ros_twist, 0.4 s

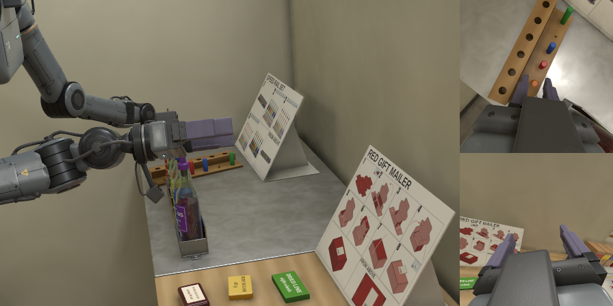R 459 -365 464, 99 -13 3, -13 -87 47, 94. L 428 685 78, 45 26 -85, 50 -87 0, 32. Base. Camera 315 -1421 788, 13 94 -32, 98 -17 -9

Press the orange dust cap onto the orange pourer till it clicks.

right_twist: {linear: {x: 0.000, y: 0.000, z: 0.000}, angular: {x: 0.00, y: 0.00, z: 0.00}}
right_gripper: {position: 0.094}
left_twist: {linear: {x: 0.003, y: 0.001, z: -0.051}, angular: {x: 0.00, y: -0.01, z: 0.00}}
left_gripper: {position: 0.032}
cmd_vel: {linear: {x: 0.000, y: 0.000}, angular: {z: 0.000}}
